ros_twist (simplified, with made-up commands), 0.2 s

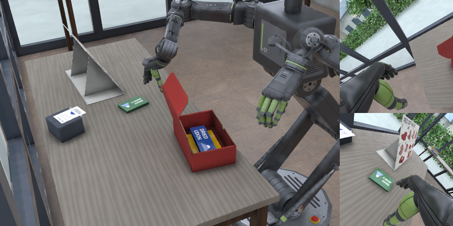R 503 -270 128, -1 0 -100, 30 -95 -1, 96, tips 15 -10 123, 21 102 125, 4 104 125, -12 105 121, -28 103 103. L 385 421 336, 1 0 -100, -96 -29 -1, 70, tips 15 -4 125, 21 -89 126, 4 -90 126, -12 -89 121, -27 -92 108. Base. Camera 977 1218 975, -29 -79 -54, -92 38 -7

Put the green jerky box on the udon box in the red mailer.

right_twist: {linear: {x: 0.175, y: -0.201, z: -0.002}, angular: {x: 0.03, y: -0.01, z: -0.09}}
right_gripper: {position: 0.096}
right_thumb: {thumb_x: 0.000, thumb_y: 0.000, thumb_z: 0.000}
right_index: {index_x: 0.000, index_y: 0.000, index_z: 0.000}
right_middle: {middle_x: 0.000, middle_y: 0.000, middle_z: 0.000}
right_ring: {ring_x: 0.000, ring_y: 0.000, ring_z: 0.000}
right_little: {little_x: 0.000, little_y: 0.000, little_z: 0.000}
left_twist: {linear: {x: 0.000, y: 0.000, z: 0.000}, angular: {x: 0.00, y: 0.00, z: 0.00}}
left_gripper: {position: 0.070}
left_thumb: {thumb_x: 0.000, thumb_y: 0.000, thumb_z: 0.000}
left_index: {index_x: 0.000, index_y: 0.000, index_z: 0.000}
left_middle: {middle_x: 0.000, middle_y: 0.000, middle_z: 0.000}
left_ring: {ring_x: 0.000, ring_y: 0.000, ring_z: 0.000}
left_little: {little_x: 0.000, little_y: 0.000, little_z: 0.000}
cmd_vel: {linear: {x: 0.000, y: 0.000}, angular: {z: 0.00}}
